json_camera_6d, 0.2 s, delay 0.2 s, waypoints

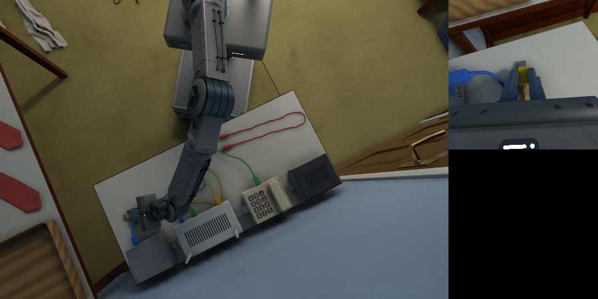R -316 224 1052, -75 23 62, -21 -97 11, 15. Camera 1938, 0 -12 -99
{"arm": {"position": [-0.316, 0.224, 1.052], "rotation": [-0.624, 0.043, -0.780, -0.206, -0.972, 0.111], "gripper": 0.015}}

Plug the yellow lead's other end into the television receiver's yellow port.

{"arm": {"position": [-0.334, 0.224, 1.044], "rotation": [-0.631, 0.042, -0.775, -0.200, -0.974, 0.110], "gripper": 0.000}}
